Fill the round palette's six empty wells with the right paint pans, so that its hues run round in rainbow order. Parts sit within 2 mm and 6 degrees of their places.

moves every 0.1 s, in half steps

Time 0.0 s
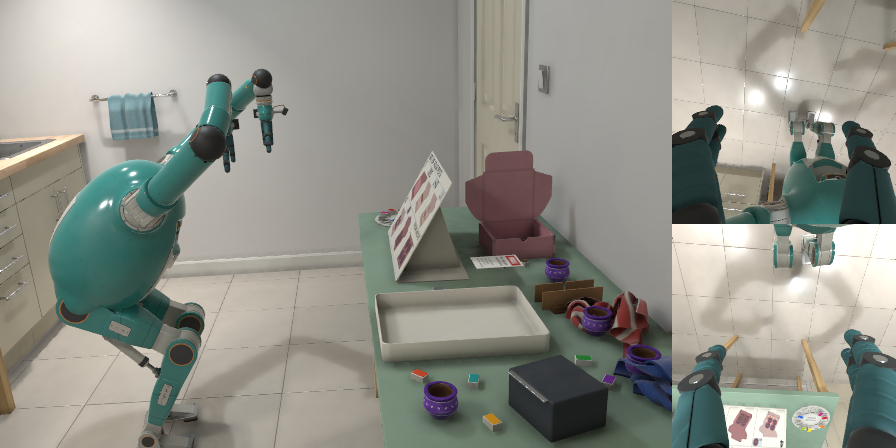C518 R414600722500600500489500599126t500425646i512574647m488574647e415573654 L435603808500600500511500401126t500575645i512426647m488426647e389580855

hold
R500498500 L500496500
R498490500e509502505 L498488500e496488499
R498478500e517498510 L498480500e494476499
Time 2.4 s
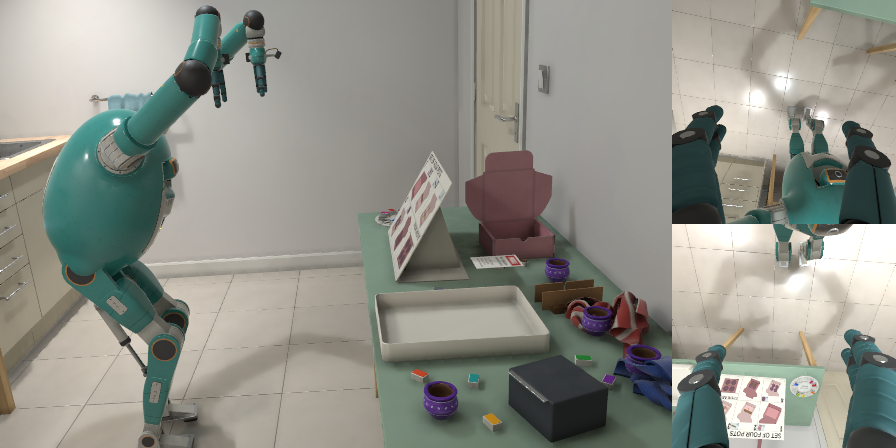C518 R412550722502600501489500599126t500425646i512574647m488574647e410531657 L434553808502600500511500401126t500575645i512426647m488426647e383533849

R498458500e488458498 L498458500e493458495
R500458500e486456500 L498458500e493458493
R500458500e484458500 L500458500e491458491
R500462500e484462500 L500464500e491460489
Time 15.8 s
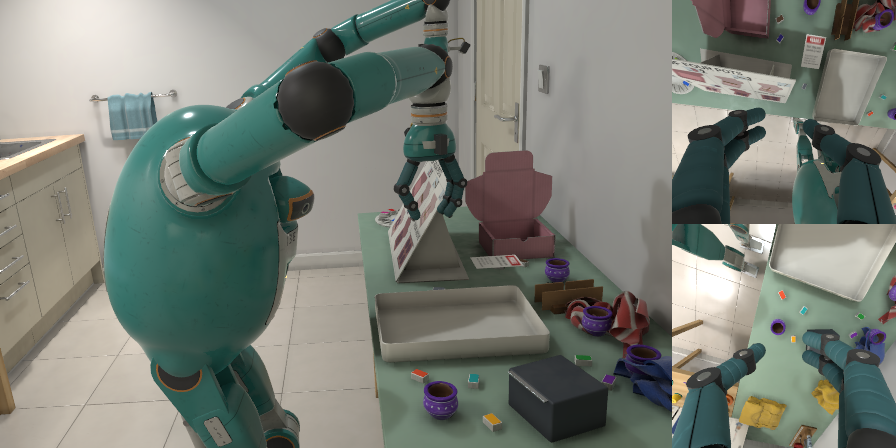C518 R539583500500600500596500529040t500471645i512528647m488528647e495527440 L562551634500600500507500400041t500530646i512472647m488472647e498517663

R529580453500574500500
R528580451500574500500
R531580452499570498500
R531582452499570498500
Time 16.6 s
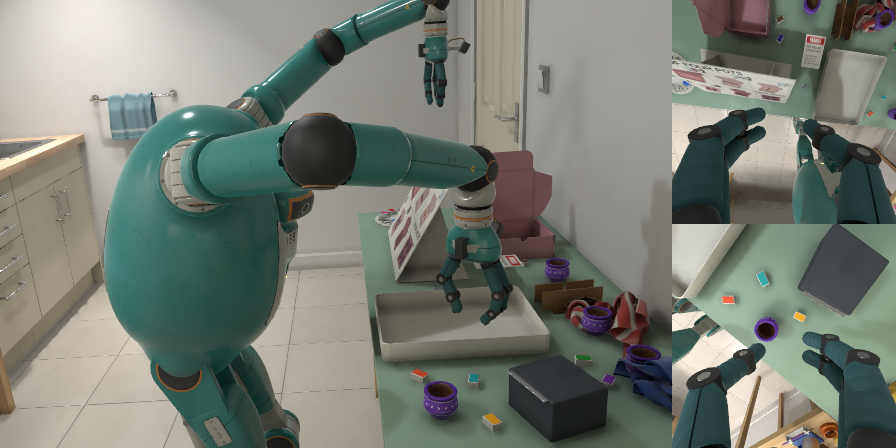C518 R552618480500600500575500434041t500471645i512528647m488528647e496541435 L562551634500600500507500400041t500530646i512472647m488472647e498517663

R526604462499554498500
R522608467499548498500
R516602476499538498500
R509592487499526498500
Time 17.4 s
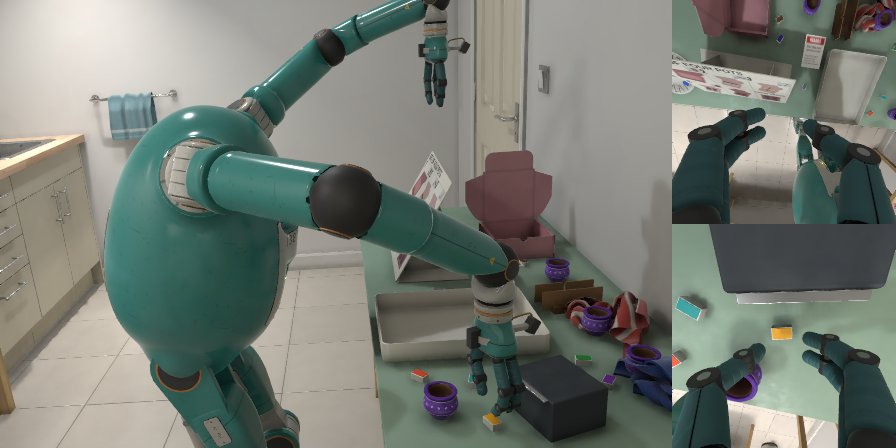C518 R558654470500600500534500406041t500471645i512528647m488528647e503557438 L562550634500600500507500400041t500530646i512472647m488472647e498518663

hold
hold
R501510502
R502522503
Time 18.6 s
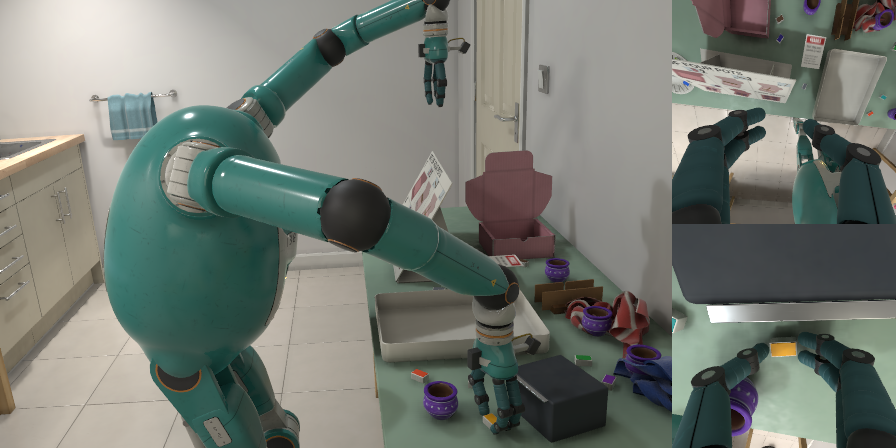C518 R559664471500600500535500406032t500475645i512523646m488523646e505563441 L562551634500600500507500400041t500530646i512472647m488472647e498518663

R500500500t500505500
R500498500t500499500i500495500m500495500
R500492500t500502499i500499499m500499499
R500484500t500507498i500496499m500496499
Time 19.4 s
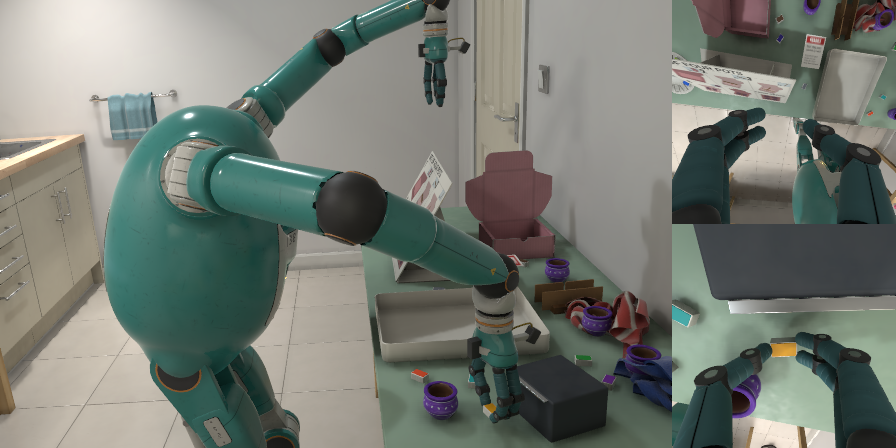C518 R559659471500600500535500406025t500478645i512520647m488521647e504561440 L562551634500600500507500400041t500530646i512472647m488472647e498518663

Ri500491497
hold
R500496500 L500502496500498500500
R497476499 L499514477500490500500
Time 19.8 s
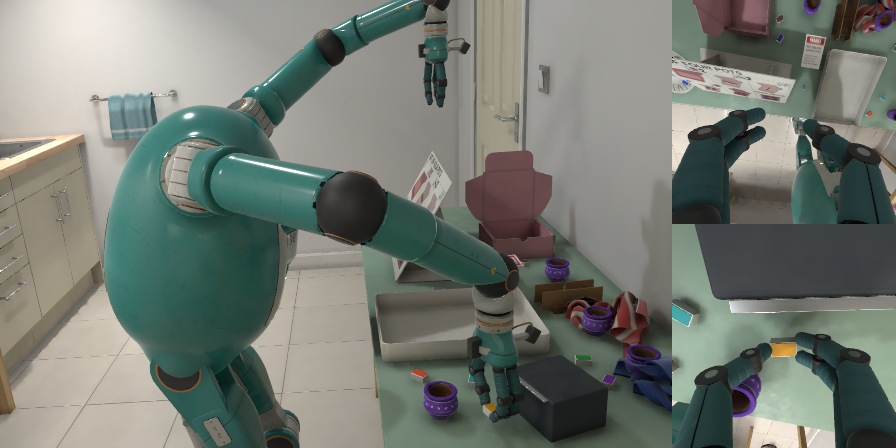C518 R558658471499600500535500406025t500478645i512520646m488520646e504560440 L562551633500600500509500400041t500530646i512472647m488472647e498518663

R493452497 L499528453499482498500
R481424488502502499500e471448476 L498540430499470498500
R464404480500506500500 L497550412498458497500
R449396475500506500500 L495556402498452497500
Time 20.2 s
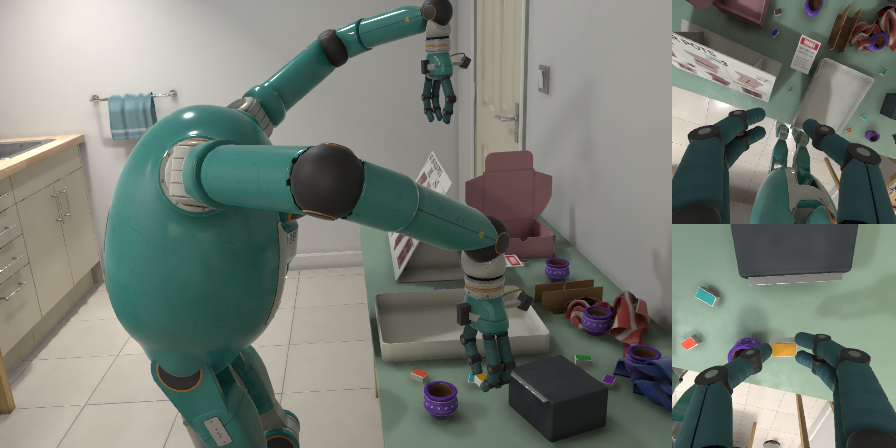C518 R553640468501600500532500405025t500478645i512520646m488520646e498550434 L561561617502600499534498406041t500530646i512472647m488472647e500518661

R436402470500506500500 L495564399496448498500
R433400464500508500500 L497562398496444498500e529498460
R431400466501510502500 L495558399496444498500
R429402467499510503500 L495556399495442496500
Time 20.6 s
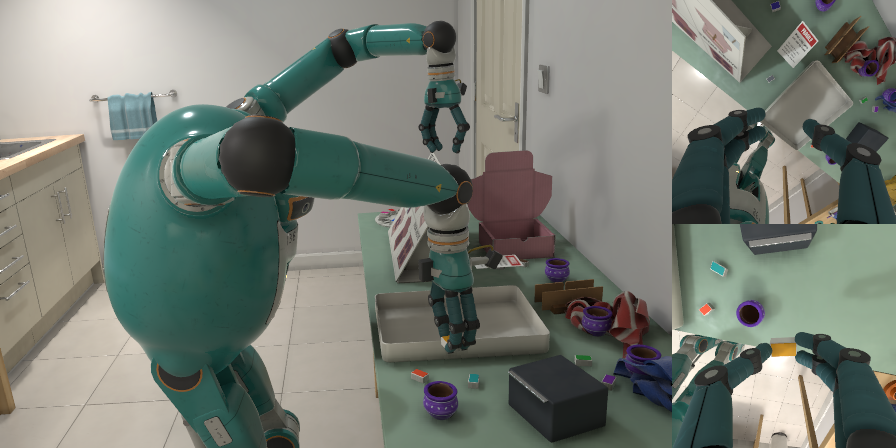C518 R538618461501600500526499403025t500478645i512520646m488520646e479539425 L560574594504600499569496428041t500530646i512472647m488472647e507518652

R429404467499510503500 L495560402495438496500
R433406469501508502500 L496558403493438497500
R438412473501508502500 L496556403493436497500e529500434
R451432479499506503500 L493558407493434497500
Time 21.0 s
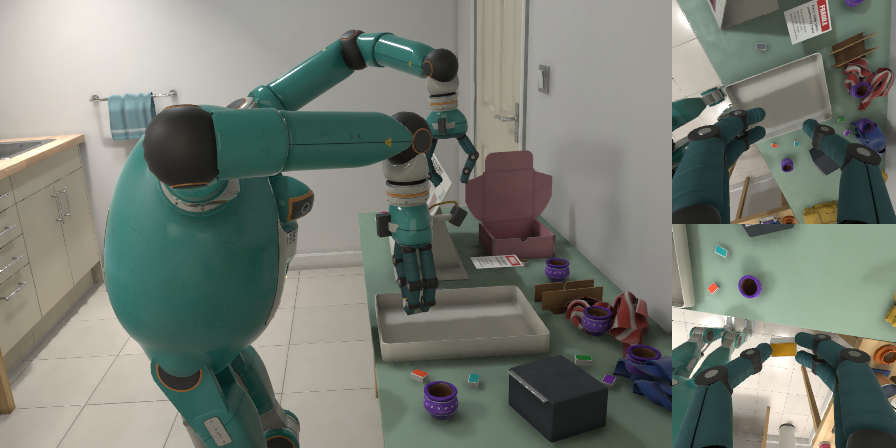C518 R523598455501600500520500402025t500478645i512520646m488520646e459534420 L559587573507600498595492469041t500530646i512472647m488472647e514519639

R464452485499504503500 L493558407492434495500
R483474492 L493558407491436496500
L493558407491436496500
R500500500 L493558407492436498500
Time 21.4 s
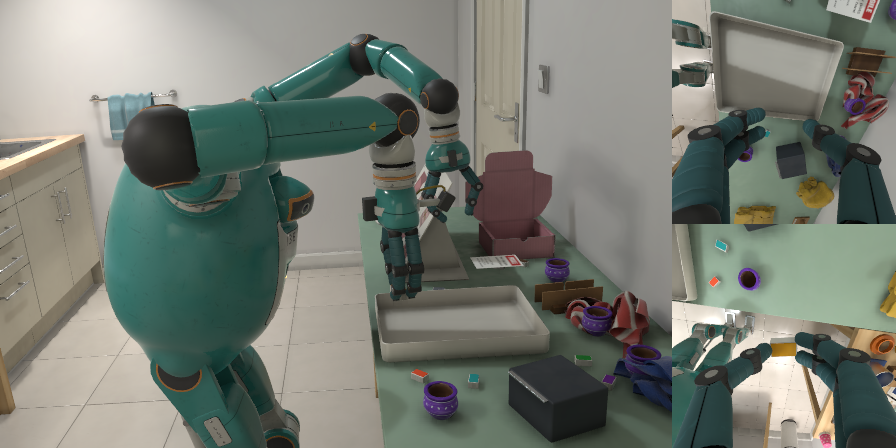C518 R520594454500600499519499402025t500478645i512520646m488520646e454534419 L557600552511599497598490518041t500530646i512472647m488472647e520522622

L491558407492438498500
R500500500 L488560406489440498500e506520409
L488564406489440498500
L490564409489442498500
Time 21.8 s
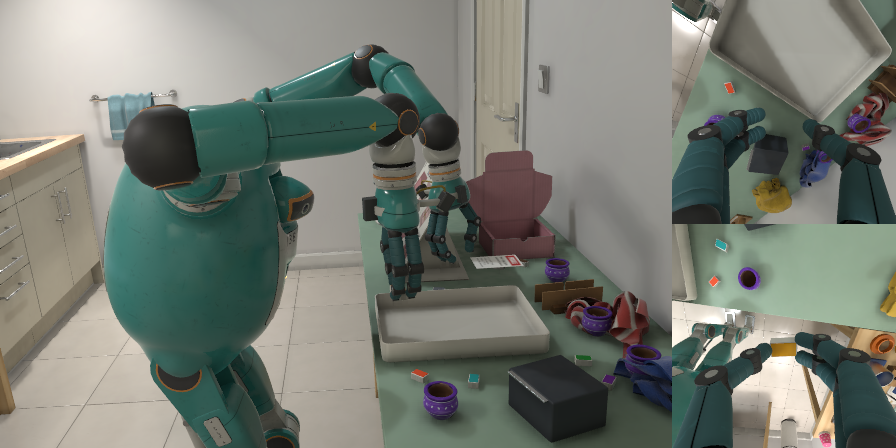C518 R520594454500600499519499402025t500478645i512520646m488520646e454534419 L555614531514599496580492560041t500530646i512472647m488472647e521527601

L490568409489446498500
L492574413492448498500
L493582417492452498500
L496590427489456498500
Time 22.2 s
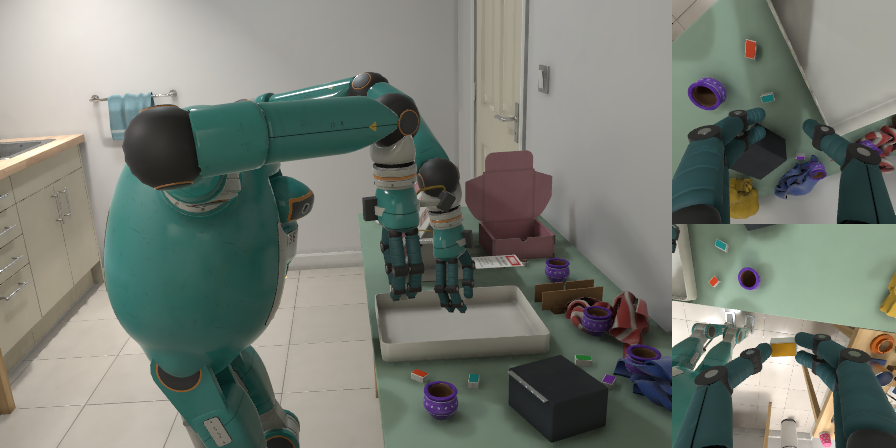C518 R520594454500600499519499402025t500478645i512520646m488520646e454534420 L553632512516599495551496586041t500530646i512472647m488472647e519540580

L502594440489460498500
L507594458492468498500
L509588473494478499500
L510564486497488499500
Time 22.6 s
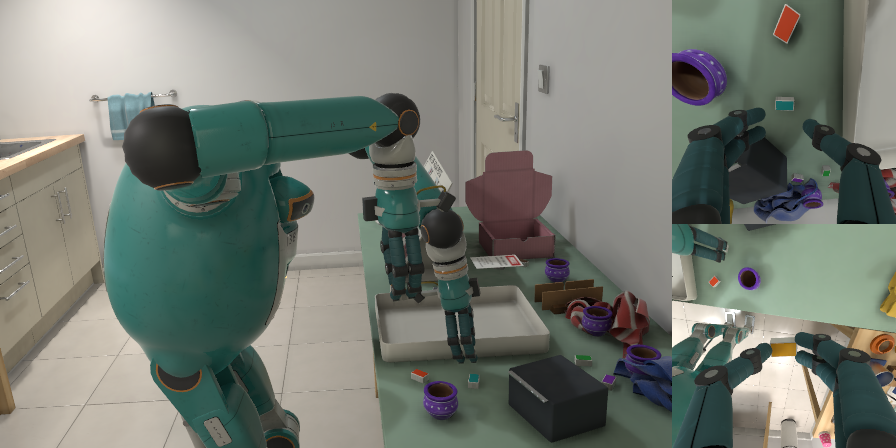C518 R520594454500600499519499402025t500478645i512520646m488520646e454534419 L554651504517598494531500595041t500530646i512472647m488472647e514560568

L507538496499494498500
L504516500
hold
hold
hold
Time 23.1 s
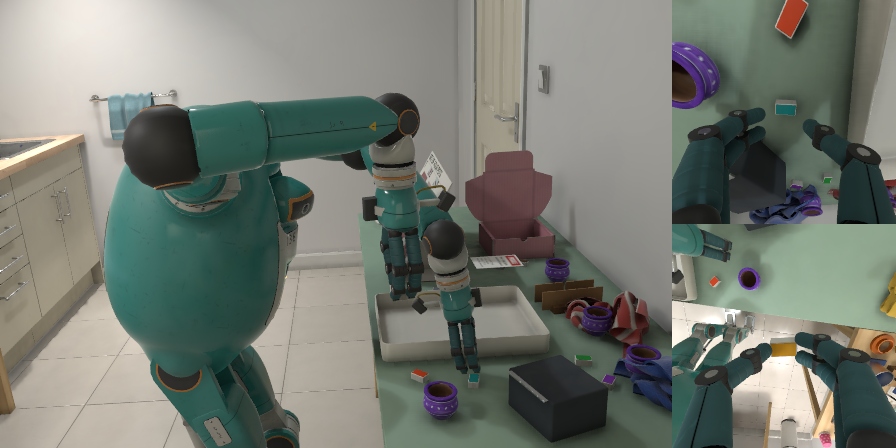C518 R520594454500600500519499402025t500478645i512520646m488520646e454534419 L555654504518598494530500596041t500530646i512472647m488472647e512565566

L501512502
L501524502
L501530502
L504530502t500499500i500501500m500501500
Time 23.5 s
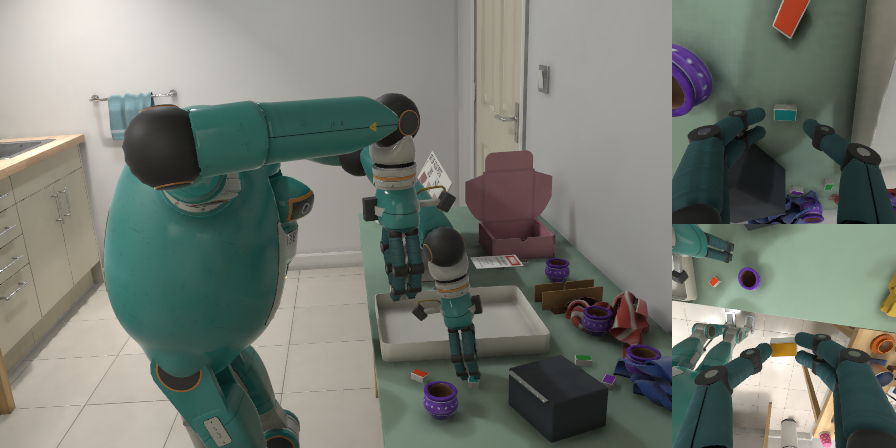C518 R520594454500600500519500402025t500478645i512520646m488520646e454534419 L555659504518598494530500595041t500530646i512472647m488472647e511569566

L503530501t500496499i500503499m500503499
L502526499t500496500i500503500m500503500
L504516500t500495500i500505500m500505500
L502510499t500496500
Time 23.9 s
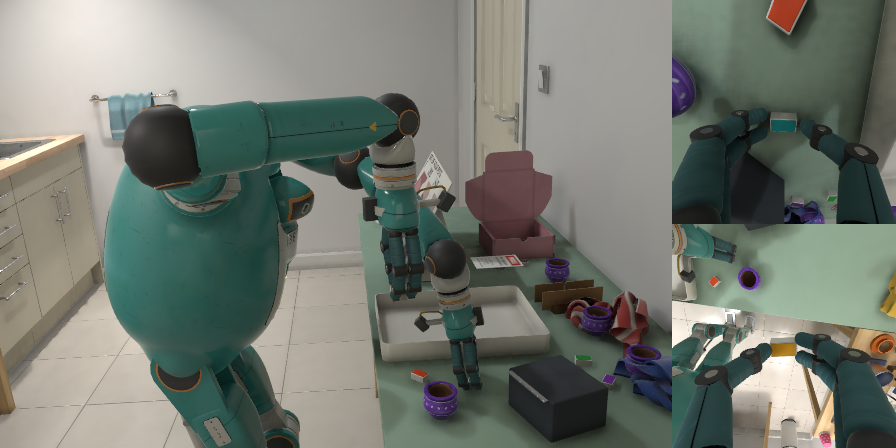C518 R520594454500600500519500402025t500478645i512520646m488520646e454534419 L556664504518598494530500596034t500526645i512475646m488475646e509575564

Lt500495500i500504500m500504500
L500504500t500495500i500504500m500505500
Lt500495500i500504500
L499502503t500501500i500504500m500499500
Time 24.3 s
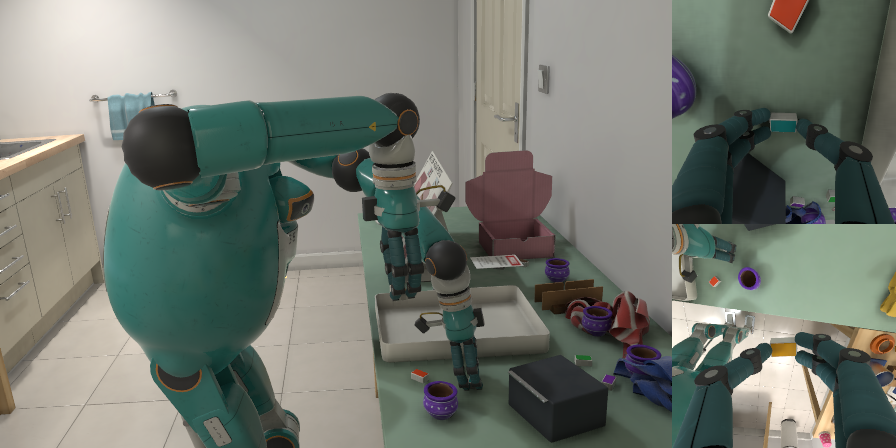C518 R520594454500600500519499402025t500478645i512520646m488520646e454534419 L556664504518598494530500596027t500522646i512477646m488478647e508576564

L499496503t500498499i500501500m500502499
L498488504t500493498i500504499m500505498
L498478501t500489496i500505498m500508498
L496476500t500491498m500506499
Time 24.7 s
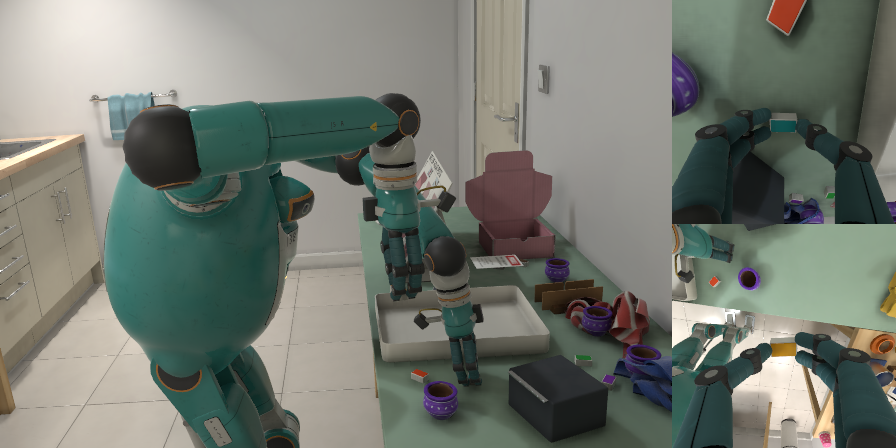C518 R520594454500600500519500402025t500478645i512520646m488520646e454534419 L556663504518598494530500596026t500521645i512478647m488478646e510572565

L496484500
L500494500t500493498
Lm500507498
hold
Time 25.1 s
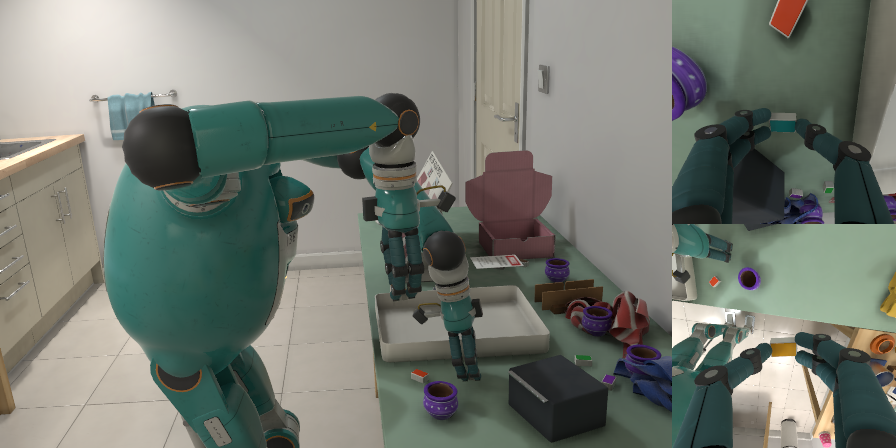C518 R520594454500600500519500402025t500478645i512520646m488520646e454534419 L555660504518598494530500596025t500521645i512478646m488478647e511570566

L498498501500502500500
L496484505503512501500
L496466509506524501500
L495450522509542504500
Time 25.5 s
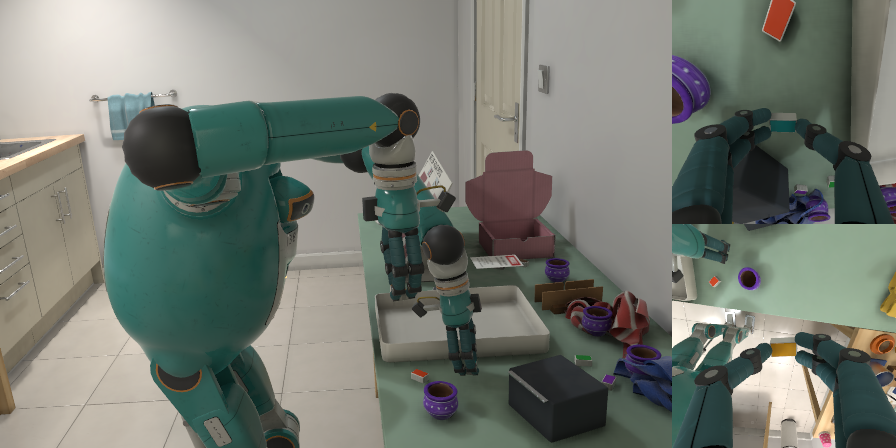C518 R520594454500600500519500402025t500478645i512520646m488520646e454534419 L555656505518598495538498592025t500521645i512478646m488478647e513566568

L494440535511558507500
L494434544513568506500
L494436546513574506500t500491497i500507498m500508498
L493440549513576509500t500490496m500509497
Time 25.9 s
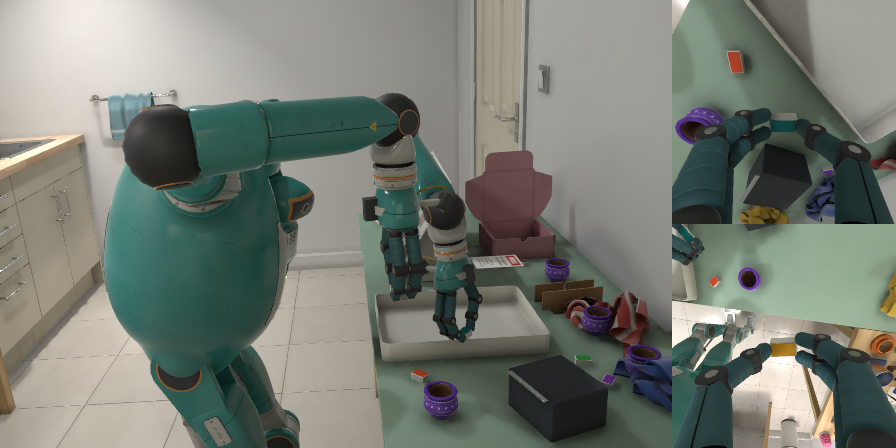C518 R520594454500600500519500402025t500478645i512520646m488520646e454534419 L553644513513599496573493568025t500521645i512478646m488478647e520552578

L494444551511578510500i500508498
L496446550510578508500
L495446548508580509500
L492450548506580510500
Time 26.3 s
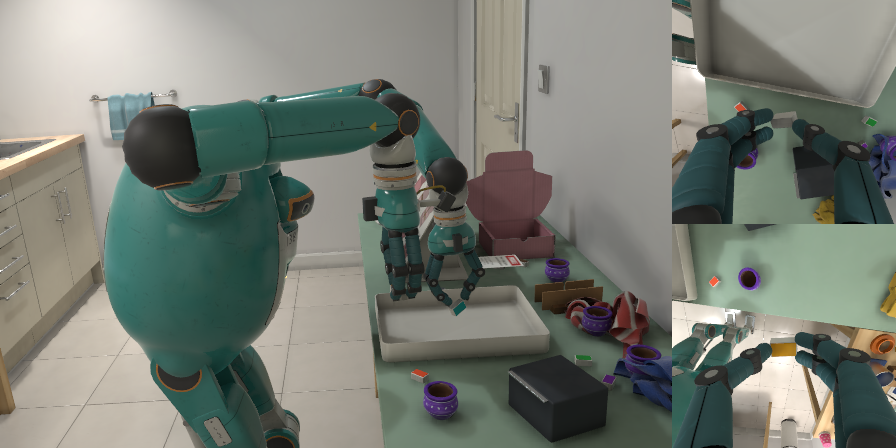C518 R520594454500600500519500402025t500478645i512520646m488520646e454534419 L552630525504600498600496506014t500514643i512483645m488484645e524544590

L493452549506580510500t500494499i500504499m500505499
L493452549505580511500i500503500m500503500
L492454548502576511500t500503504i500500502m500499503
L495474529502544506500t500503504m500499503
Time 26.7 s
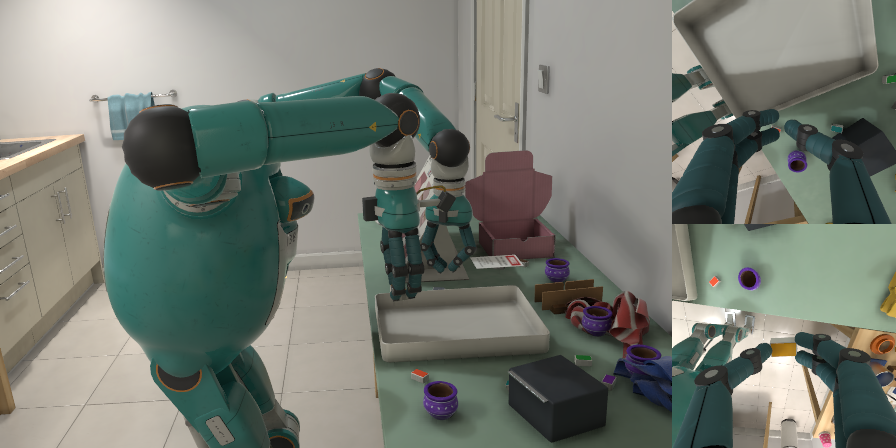C518 R520594454500600500519500402025t500478645i512520646m488520646e454534419 L550619536497600501586503449005t500510643i512487645m488488645e525540602

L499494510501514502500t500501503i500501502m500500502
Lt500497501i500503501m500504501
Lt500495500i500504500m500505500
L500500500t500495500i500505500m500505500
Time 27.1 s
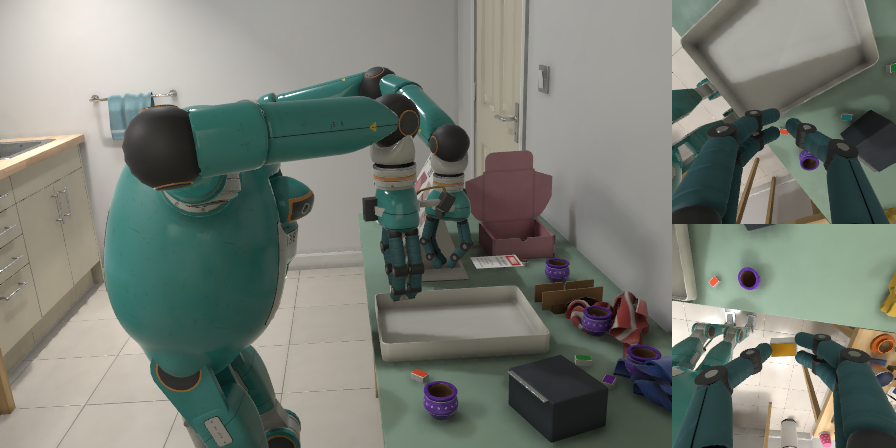C518 R520594453500600500519500402025t500478645i512520646m488520646e454534419 L550618537496600501582504443004t500510646i512488647m488489647e526539603

Lt500495500i500505500m500506500 B501499500
Lt500497500i500505500m500505500 B504494500
Li500505500m500504500 B510487500
Lt500496498i500503498m500503498 B515480501
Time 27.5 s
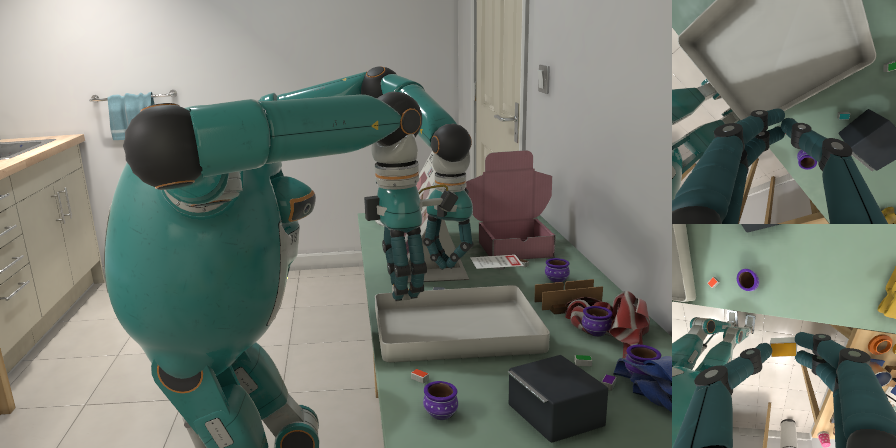C518 R521593452500600499519499402025t500478645i512520646m488520646e456534417 L551618535496600501582504444000t500506646i512493647m488494647e527539600

Lt500493497i500505498m500505498 B520474501
Lt500491496i500506497m500507497 B523470501
Lt500495497i500504498m500505498 B524468501
Lt500499499i500501500m500502499 B524469501
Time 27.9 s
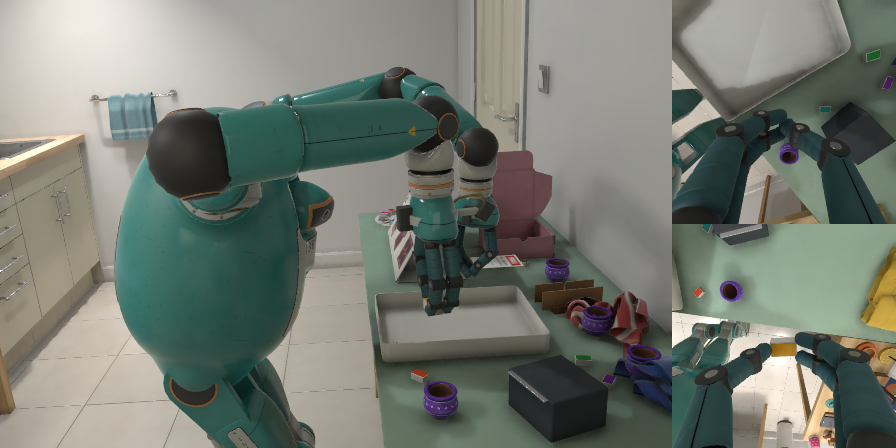C518 R531594438500600499519499402025t500478645i512520646m488520646e466534404 L562618522496600501583504444000t500503645i512495646m488496646e537539588

B523471501
Lt500498499 B520474501
B516479501
B511486501
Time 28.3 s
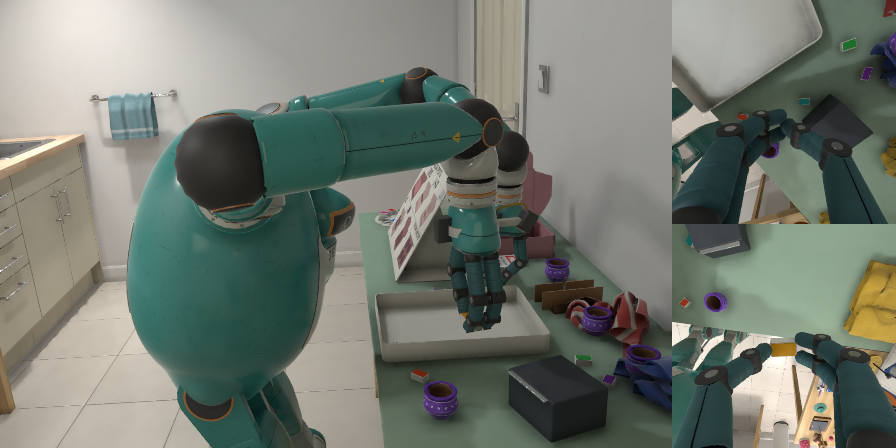C518 R541594427500600500520500402025t500478645i512520646m488520646e475534392 L571618510496600502583504444000t500504645i512495646m488496646e546539576

B505493500
hold
hold
hold
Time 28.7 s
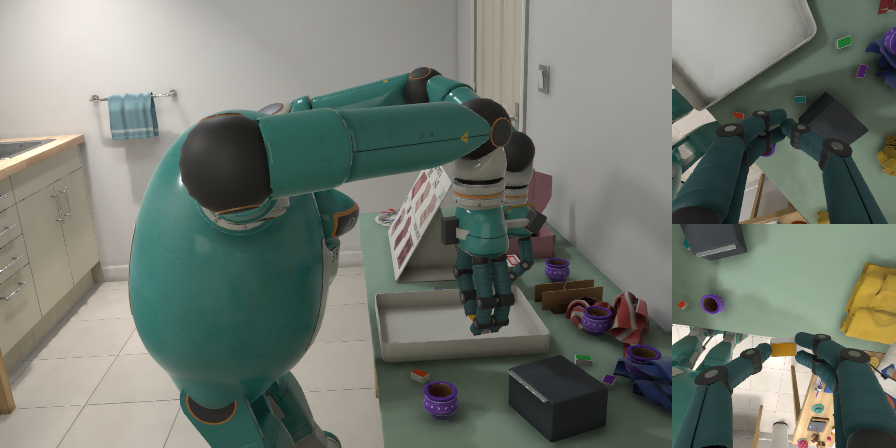C518 R542594425500600500520500402025t500478645i512520646m488520646e476534391 L572618509496600501583504444000t500504645i512495646m488496646e547539575

hold
hold
hold
hold
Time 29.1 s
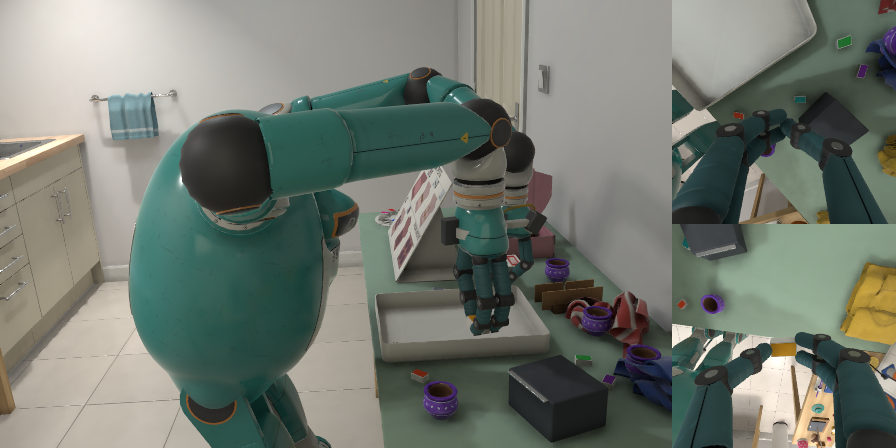C518 R542594425500600500520500402025t500478645i512520646m488520646e476534391 L572618509496600501583504444000t500504645i512495646m488496646e547539575

L500508500500518500500t500498500i500500499m500501500
L501520502497540499500t500507501i500493501m500493501
L499536503497560499500t500518501i500483501m500487500
L499546503497572499500t500523501i500480501m500482500
